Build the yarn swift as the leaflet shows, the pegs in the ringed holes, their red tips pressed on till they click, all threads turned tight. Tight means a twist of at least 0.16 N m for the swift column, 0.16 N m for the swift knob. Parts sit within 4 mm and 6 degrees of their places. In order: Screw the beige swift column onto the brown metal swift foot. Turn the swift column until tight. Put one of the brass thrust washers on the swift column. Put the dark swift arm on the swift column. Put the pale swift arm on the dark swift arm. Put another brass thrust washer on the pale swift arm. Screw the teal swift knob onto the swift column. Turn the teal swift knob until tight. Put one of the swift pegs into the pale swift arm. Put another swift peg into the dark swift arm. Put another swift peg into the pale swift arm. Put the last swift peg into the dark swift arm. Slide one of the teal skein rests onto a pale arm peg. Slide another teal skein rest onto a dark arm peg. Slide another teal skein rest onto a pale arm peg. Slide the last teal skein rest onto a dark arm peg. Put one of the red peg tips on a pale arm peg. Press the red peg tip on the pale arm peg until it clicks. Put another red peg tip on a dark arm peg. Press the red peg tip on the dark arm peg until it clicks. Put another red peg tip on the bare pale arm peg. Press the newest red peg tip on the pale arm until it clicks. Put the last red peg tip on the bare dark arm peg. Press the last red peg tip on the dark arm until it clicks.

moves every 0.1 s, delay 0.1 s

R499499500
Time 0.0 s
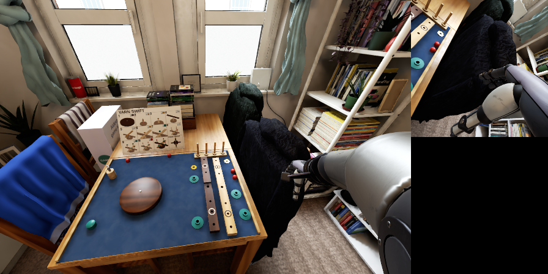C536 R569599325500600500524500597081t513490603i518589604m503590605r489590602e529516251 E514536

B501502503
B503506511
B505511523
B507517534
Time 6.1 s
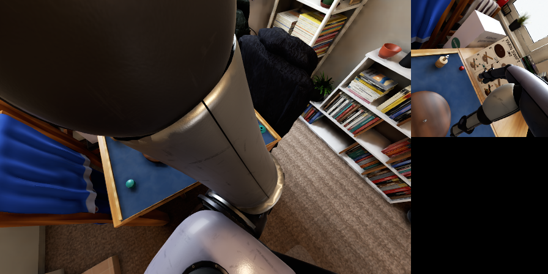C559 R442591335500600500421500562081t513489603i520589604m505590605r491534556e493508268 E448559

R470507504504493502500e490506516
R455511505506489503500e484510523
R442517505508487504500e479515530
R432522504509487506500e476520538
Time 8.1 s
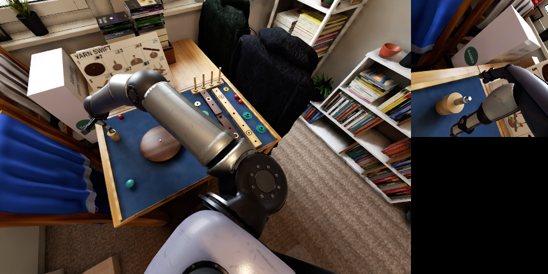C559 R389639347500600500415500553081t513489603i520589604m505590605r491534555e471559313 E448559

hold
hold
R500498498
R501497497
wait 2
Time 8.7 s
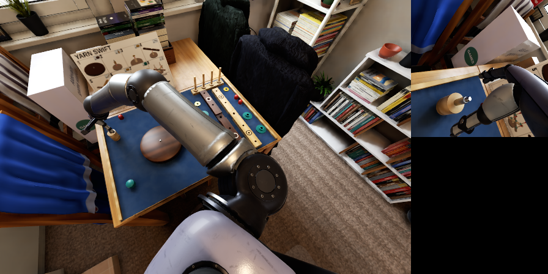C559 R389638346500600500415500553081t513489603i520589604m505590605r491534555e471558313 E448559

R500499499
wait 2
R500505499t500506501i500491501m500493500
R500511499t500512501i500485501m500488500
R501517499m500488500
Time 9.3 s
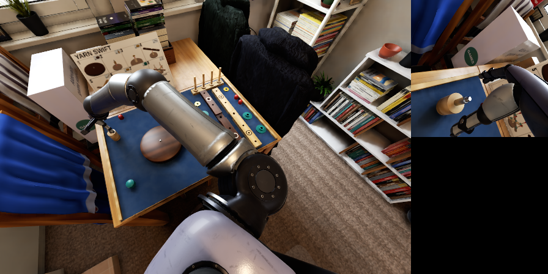C559 R389639346500600500415500553080t513492604i520584605m505586605r491534555e471560313 E448559

R500518499t500512500i500490500m500488500
R500521498t500505500i500495500m500495500
R500523498t500506500m500495500
R501524499t500505500m500498500
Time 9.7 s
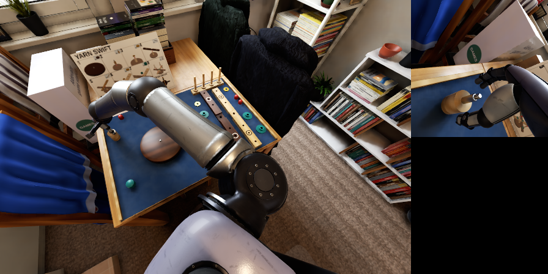C559 R389647346500600500415500553056t513505604i520571605m505574605r491534555e469565312 E448559

R501522499500501500500t500515499i500494500m500494499r500500498
R500513499t500504500i500498500m500498500r500499500
R500505499t500498500i500501500
Ri500503500r500500501
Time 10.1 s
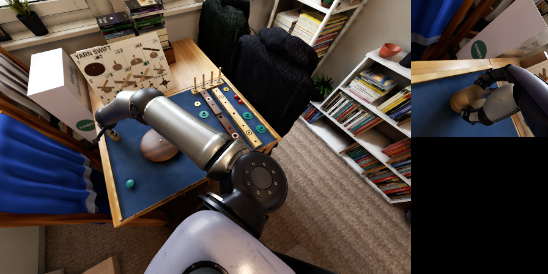C559 R389654346500600499416500554043t513514604i520568605m505570605r491534555e468570312 E448559

hold
R500499499
Rt500505500i500496500m500496500
Rt500506500i500495500m500495500
Rm500495500
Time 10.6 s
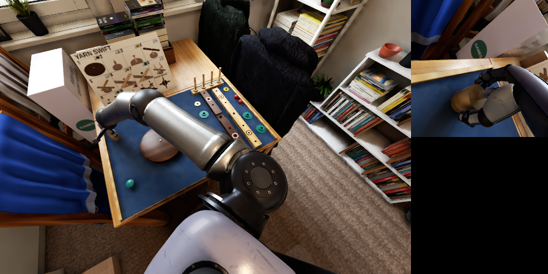C559 R389654346500600500416500554046t513510604i520569605m505569605r491534555e468570312 E448559

Rt500505500i500495500m500495500
Rt500504500i500495500m500495500
Rt500504500i500495500m500495500
Rt500499500i500494500m500495500
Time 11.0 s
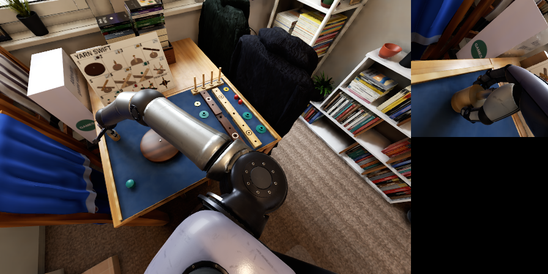C559 R389654346500600500416500554035t513515605i520563606m505563605r491534555e468570312 E448559

Rt500500499i500499500m500499500
Rt500506499i500498499m500498499r500500499
Rt501514498i500497499m500496498r500500497
Rt501516498i499494499m500494498
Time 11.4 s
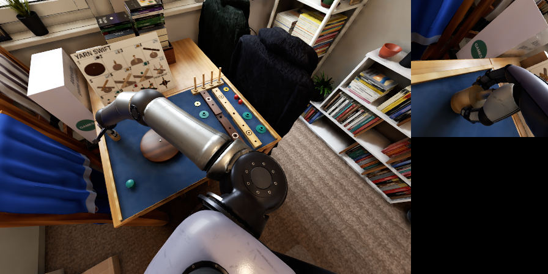C559 R389654346500600500416500554033t513516604i520561605m505561605r491534554e468570312 E448559

hold
Rt501514497i499492498m500492498r500500498
Rr500500498
Rr500500498
Ri499493499r500500498
R501497499
R504488498500497500500r500501498
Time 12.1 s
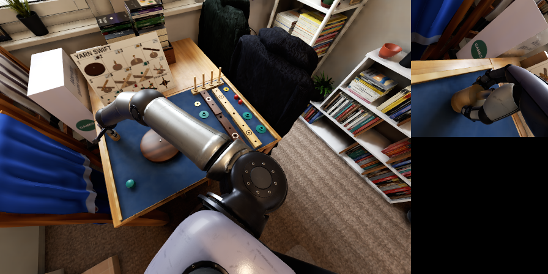C559 R389654346500600500416500554032t513517604i520561605m505561605r491534550e468570312 E448559

R509479498500494500500
R522478496500486500500
R536483494500478500500r500501498
R545487491500471500500
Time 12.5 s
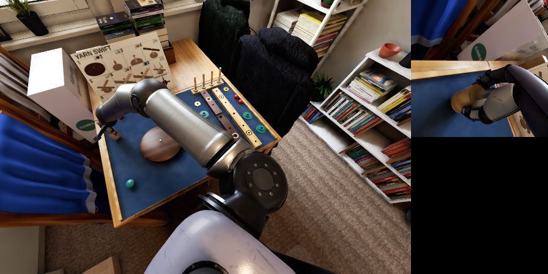C559 R394648346500600500410500544032t513517604i520561605m505561605r491535548e476561318 E448559

R549488490500467500500
R549488490500466500500
R550489490500466500500
R551489491500466500500
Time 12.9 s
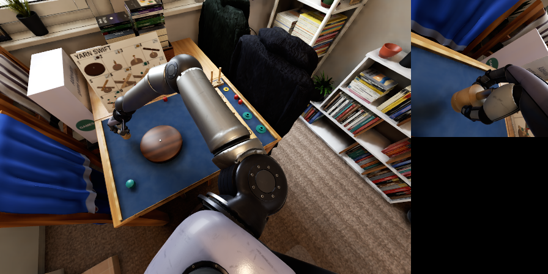C559 R413644342501600500400501500032t513517604i520561605m505561605r491536547e499562332 E448559

R551489491499466500500
R551490491499465500500
R551491491499465500500
R550493491499467500500
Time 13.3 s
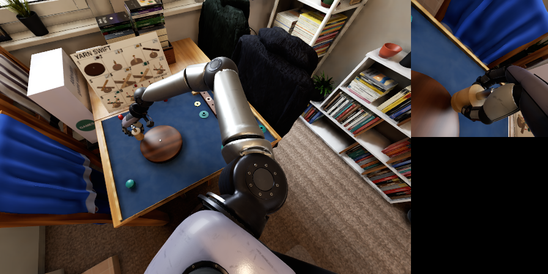C559 R431641339500600500409500459032t513517604i520561605m505561605r491536547e518568337 E448559

R547495491500469500500
R540501492500473500500
R531505494499479499500
R519506496499487499500
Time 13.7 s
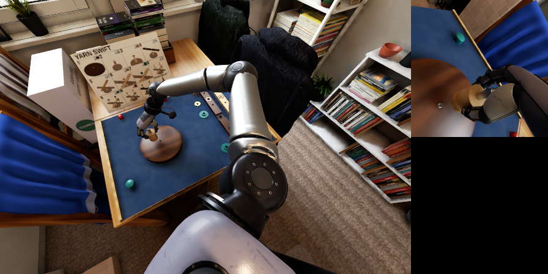C559 R445640337499600501426500433032t513517604i520561605m505561605r491536547e527570337 E448559

hold
hold
hold
hold
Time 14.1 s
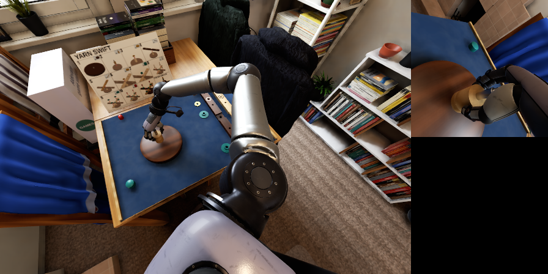C559 R448642336500600500432500427032t513517604i520561605m505561605r491536547e528571337 E448559

hold
hold
R500500500
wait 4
Re497495500
R499499498
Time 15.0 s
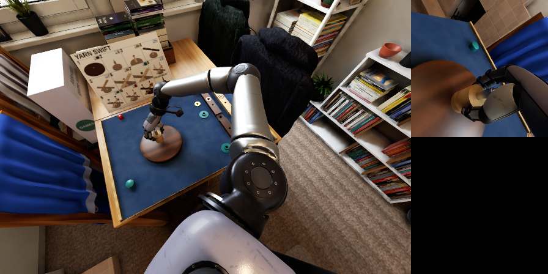C559 R448642336500600500432500427032t513517604i520561605m505561605r491536547e528570337 E448559

Re491479499
Re486475499
Re485470497
Re484476497
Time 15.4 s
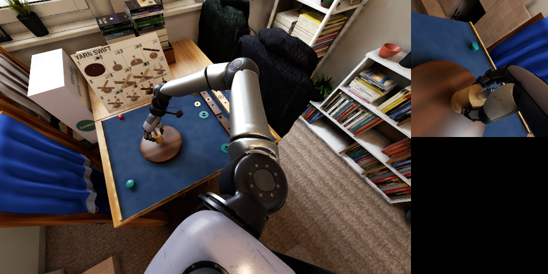C559 R448642336500600499432500427032t513517604i520561605m505561605r491536547e524563337 E448559

R501499500e483477496
Re483478495
Re481476493
Re484482494
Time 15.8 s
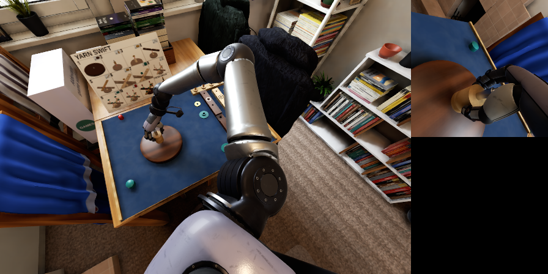C559 R448642336500600499432500427032t513517604i520561605m505561605r491536547e517554335 E448559

hold
hold
hold
hold
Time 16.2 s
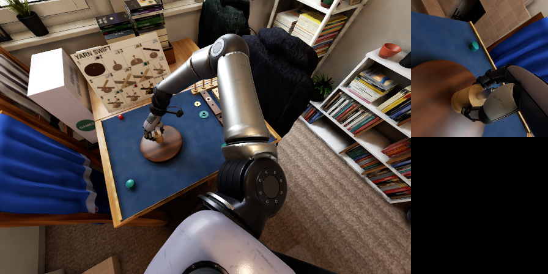C559 R448642336500600500432500427032t513517604i520561605m505561605r491536547e515552334 E448559

hold
R500499499
R501500499
R501502500
R501504500
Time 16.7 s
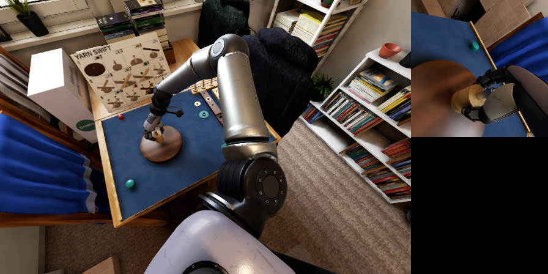C559 R449642336500600500432500427032t513517604i520561605m505561605r491536547e515552334 E448559

R500505499
R500505499
R500506499
R500506499
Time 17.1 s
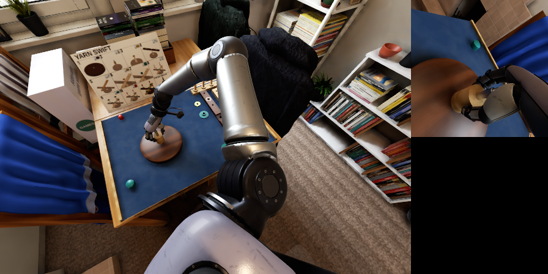C559 R449645337500600500432500427032t513517604i520561605m505561605r491536547e515554334 E448559

R500504499
hold
R500499499
hold
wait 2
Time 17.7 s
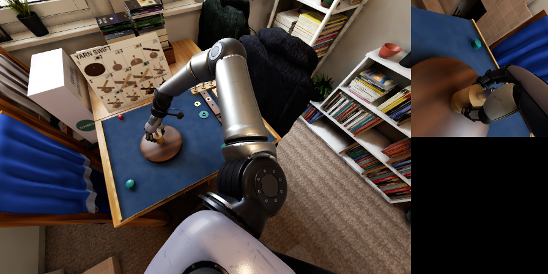C559 R448645337500600500432500427032t513517604i520561605m505561605r491536547e514554335 E448559

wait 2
R501499499500502500500
R501499499500505500500
R500499499500510500500
R500500499500517500500
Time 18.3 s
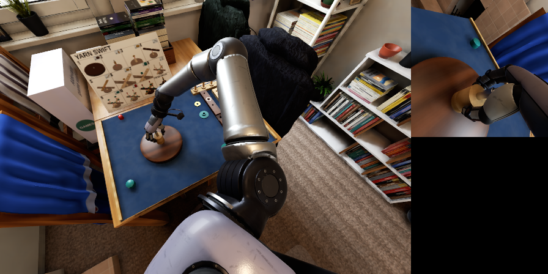C559 R449645337500600499427500431032t512517604i520561605m505561605r491536547e516553334 E448559

R500500499501534500500
R500500499500551500500
R500500499500561500500
R499500499500564500500
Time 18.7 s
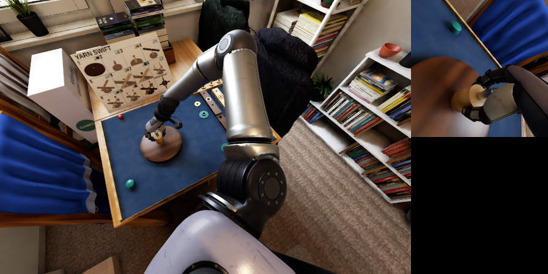C559 R448646337500600499402500479032t512517604i520560605m505561605r491536547e519547333 E448559

R500500499500565500500e480477488
R500500500500566500500e471482488
R500500500500566499500e464489488
R501500500501565499500
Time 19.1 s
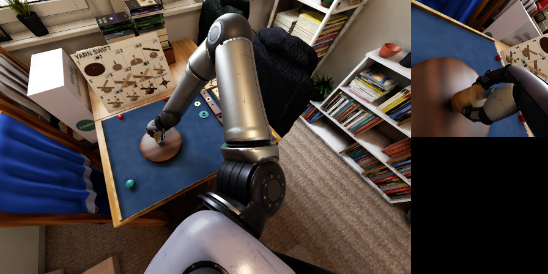C559 R448645337499600499418500558032t512517604i520560605m506561605r491536547e510540329 E448559

R501500499501565499500
R501500499501565499500
R500500499500565499500
R500500499500565499500e466515492
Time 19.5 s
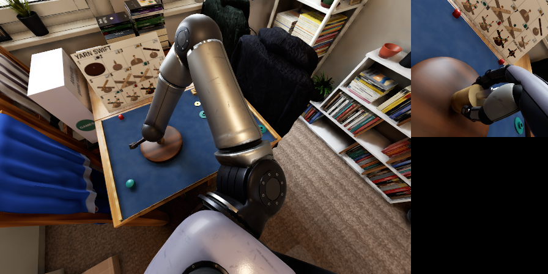C559 R448645337499600500487500599032t513516604i520560605m506560605r491536547e495540324 E448559

R501500499500565499500
R501500498500565500500
R501500498500565500500
R500500498500565500500t503515497m499494498r500501500
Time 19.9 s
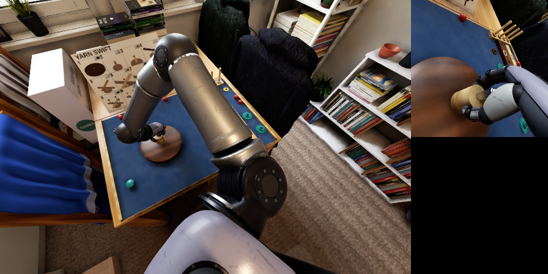C559 R449646337500600500572500570032t512516604i520560605m506560605r491536547e486548322 E448559

R500500498499565500500
R500500498499565500500
R500500498499565500500
R500500499500565500500
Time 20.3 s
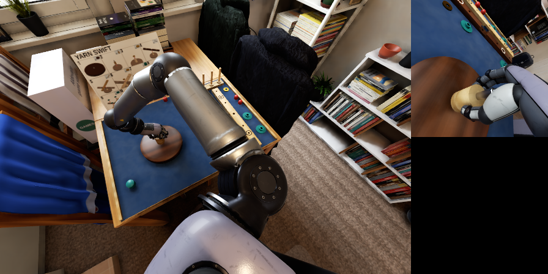C559 R449646337500600500600500505031t514516604i520560605m505560605r491537547e483558323 E448559

R500499499500565500500
R500499499500565500500
R500499499500565500500t500515497
R500500499500565500500e535511519
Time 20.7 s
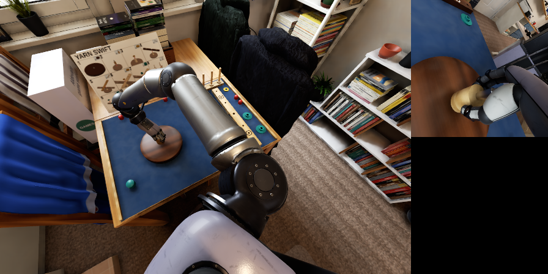C559 R449646337500600500571500430031t514517604i520560605m505560605r491537547e488564328 E448559

R500500499500565500500e546512522
R501500499500565500500e555511522
R500499499500565500500e561508518
R500499499500563500500
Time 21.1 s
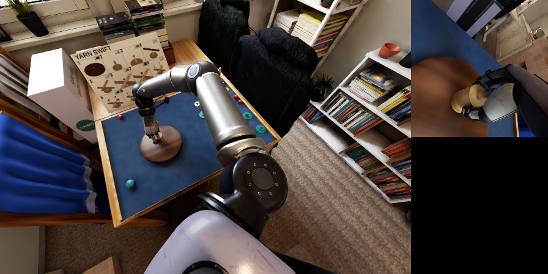C559 R448646337500600500497500400031t512517604i520560605m505561605r491537547e506567335 E448559

R500499499500554500500
R500499499500541501500
R500499499500524501500
R500499499500511501500
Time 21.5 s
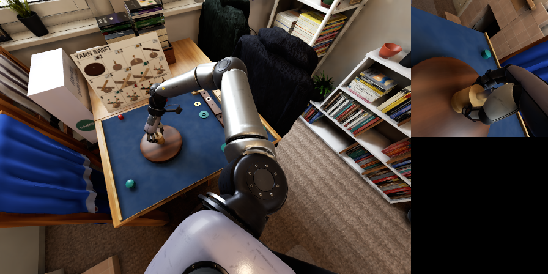C559 R448646337500600500443500418031t512517604i520561605m505561605r491537547e520566337 E448559

hold
hold
hold
R500499499500499500500t501507499i499496499m500496499
R500499499500497500500t500499500i500499500m500499500
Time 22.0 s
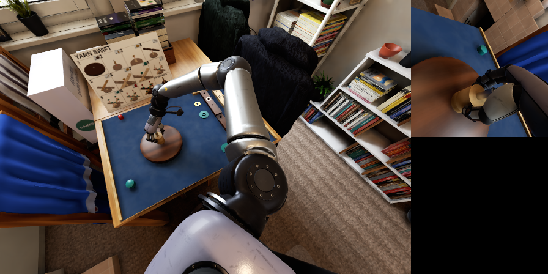C559 R448646337500600499442499418032t512517604i520561605m505561605r491537547e521566337 E448559

R500499499500493500500t500498500i500501500m500501500
R500500499501487500500t500497500i500503500m500503500
R500500499501469500500t500497500i500504500m500504500
R500500499501452500500t500496500i500506500m500505500r500499502
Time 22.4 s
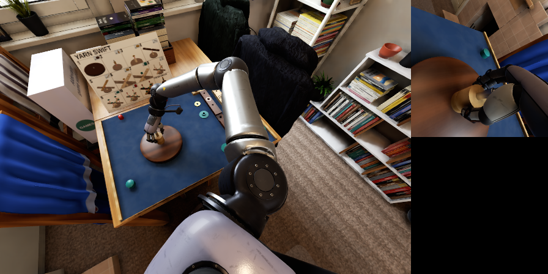C559 R449646337500600500458500409038t512514604i520564606m505564605r491537547e516567337 E448559

R499499499500440500500i500504500r500499504
R499499499500437499500m501502500r500499504
R500499498500436499500r500499505
R500499498500436499500r500499504
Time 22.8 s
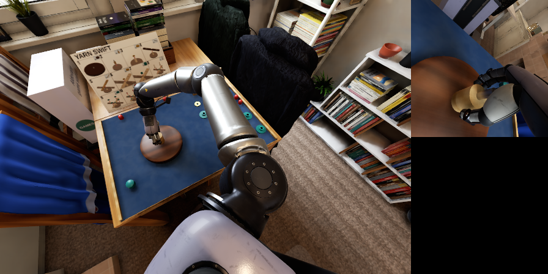C559 R449646337499600500533500406044t512511604i520568606m505568606r491535551e499570333 E448559

R500499499500435500500r500499504
R500499499501435500500
R500499499501435500500
R500499499501436500500
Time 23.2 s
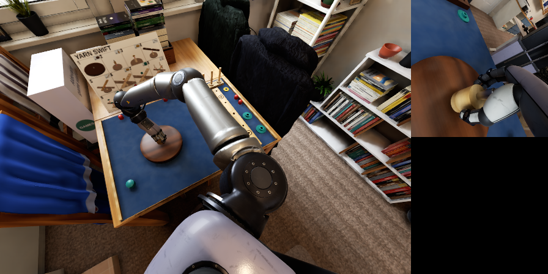C559 R449646337499600500591500460044t512511604i520568606m505568606r491534555e489568329 E448559

R500499499501436499500
R500499499501436500500
R500498499500436500500
R500498499500436500500
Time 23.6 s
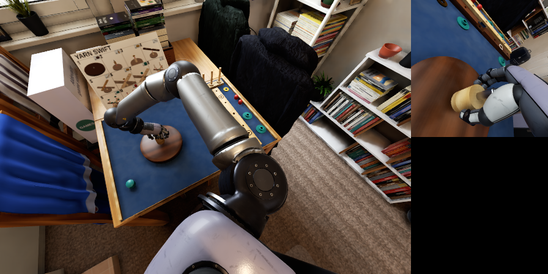C559 R449646337500600500592500539044t512511604i520568606m505568606r491534555e489561328 E448559

R500499499500436500500
R500499498500436500500
R500499498500436500500
R500499498500436500500
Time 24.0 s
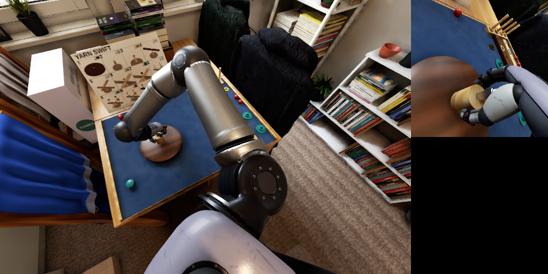C559 R449646337500600499535501594044t512511604i520568606m505568606r491534555e496553330 E448559

R500499499500436500500
R500499499500436500500
R500499499500436501500
R500499498500436501500
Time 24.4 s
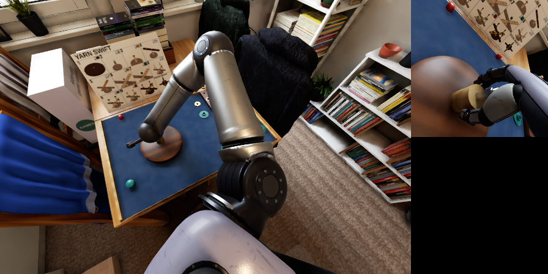C559 R448646337500600499447501585044t512511604i520568606m505568606r491534555e510549332 E448559

R500499499500436501500
R500499499501436501500
R500499500501436501500
R500499500500437500500
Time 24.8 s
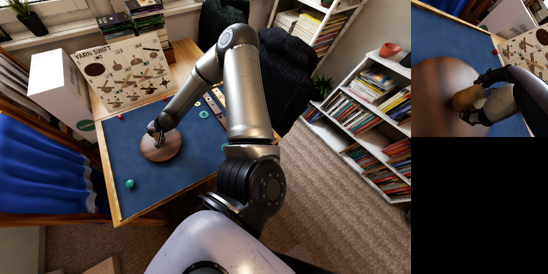C559 R448646336500600500405500530044t512511604i520568606m505568606r491534555e519545332 E448559

R500499500500436500500
R500499500500436500500e478507501
R500500500500436500500
R500499500500436500500
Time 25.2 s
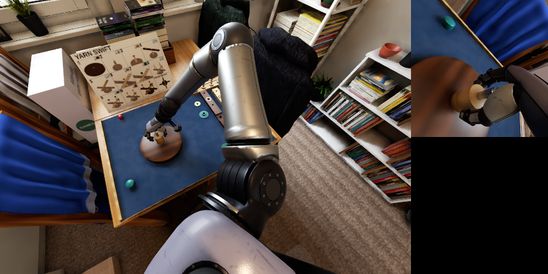C559 R448646337499600501413500451044t512511604i520568606m505568606r491534555e513547332 E448559

R500499499499436499500
R500499498499436499500
R500499498500436499500
R500499498500436500500
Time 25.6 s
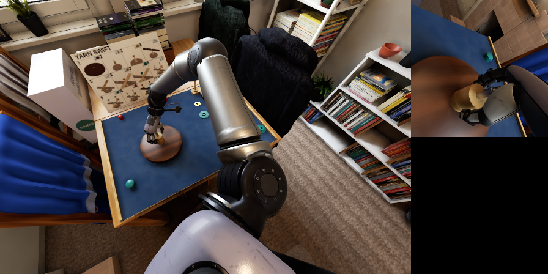C559 R448646337500600500476500403044t512511604i520568606m505568606r491534555e500555331 E448559

R500499498500437500500e457516485
R500499498500438499500
R500499498500447499500
R500499498500459499500
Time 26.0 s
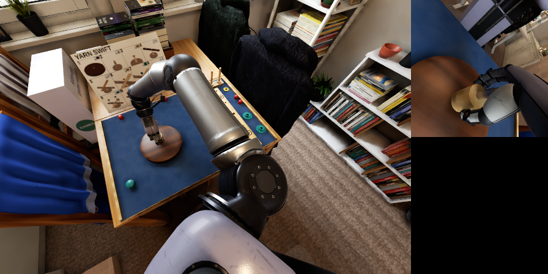C559 R448646337500600500550500413044t512511604i520568606m505568606r491534555e486559326 E448559

R501499499500476500500
hold
hold
hold
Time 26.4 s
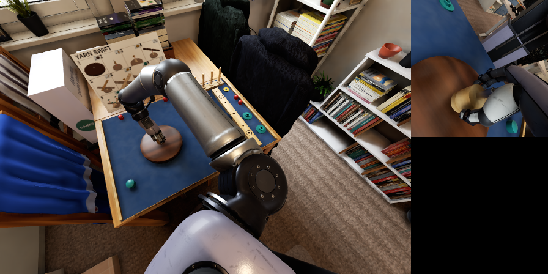C559 R449646337500600499567500426044t512511604i520568606m505568606r491534555e483559324 E448559

R500499499500501500500t501504500i500496500m500495500
R500500499500502500500t501505500i500495500
R500500499500504500500i500495500m500495500
R500500498501506500500t500504500i500494500m500494500
R500500498501509500500t500504500i500494500m500494500
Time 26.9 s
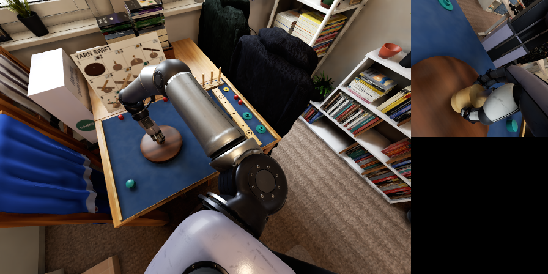C559 R449646337500600500564500423035t513515604i520562606m505562606r491534555e483560324 E448559

R500500499500514500500t500499500i500494500m500500499
R500500499500530500500t500505499i500498499m500498498
R499500500500548500500t501511498i499496499m500495498r500500498
R499499500500560500500t502514498i499495499m500494499
